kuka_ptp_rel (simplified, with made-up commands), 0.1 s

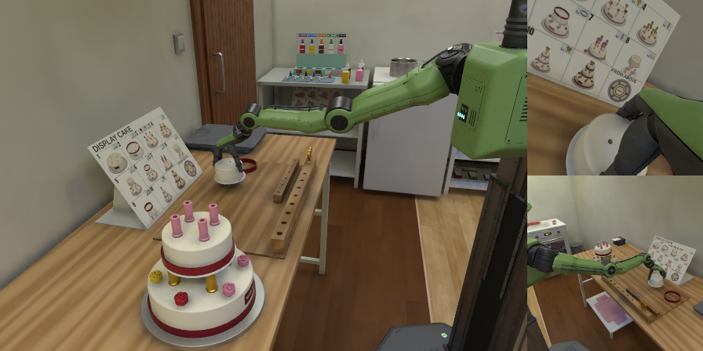R joints 55 23 34 -57 23, 703 -453 90, 1 1 -100, 79 -62 0, 96, tips 15 -10 124, 21 104 125, 3 100 126, -12 98 122. Torso joints 716. Base. Camera 667 836 676, -6 -90 -44, -100 8 -3

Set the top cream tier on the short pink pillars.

PTP_REL {A1 -0.14, A2 0.03, A3 0.56, A4 -0.42, A5 0.04}
GRIP(82.4)
SET_torso({t1 8.8})
